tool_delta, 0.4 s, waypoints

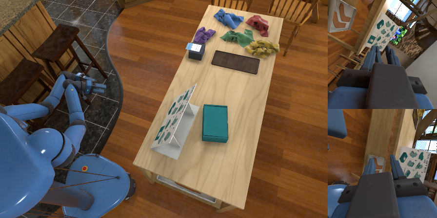R -510 1164 838, 79 57 22, 55 -82 15, 42. L -601 1179 906, 96 10 -26, 19 -93 33, 36. Base. Camera 1296, -6 87 49, 100 7 0

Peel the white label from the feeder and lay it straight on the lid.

R500500500 L500500500 B563539465
